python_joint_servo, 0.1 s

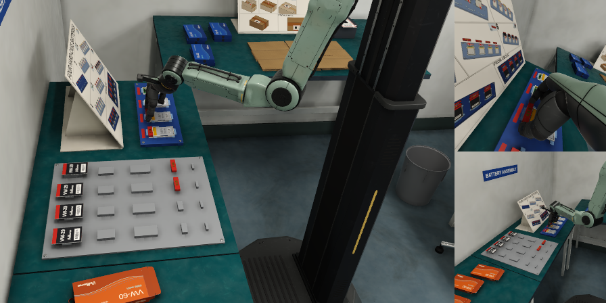R joints 33 7 85 -27 -62 70, 514 -355 34, 25 0 -97, -2 -100 -1, 32, tips 20 21 149, 20 90 150, 8 53 80, -13 50 71. Torso joints 771. Base. Camera 628 1054 911, -23 -77 -59, -97 21 9
arm.servo_j([0.573, 0.120, 1.479, -0.467, -1.089, 1.215])
arm.gripper.move(0.032)
arm.move_thumb(0.020, 0.021, 0.149)
arm.move_index(0.020, 0.090, 0.150)
arm.move_middle(0.008, 0.053, 0.080)
arm.move_ring(-0.013, 0.050, 0.071)
torso.move(0.771)
base.move(0.000, 0.000, 0.000)

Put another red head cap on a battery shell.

arm.servo_j([0.575, 0.116, 1.462, -0.471, -1.058, 1.219])
arm.gripper.move(0.017)
arm.move_thumb(0.020, 0.026, 0.148)
arm.move_index(0.020, 0.085, 0.149)
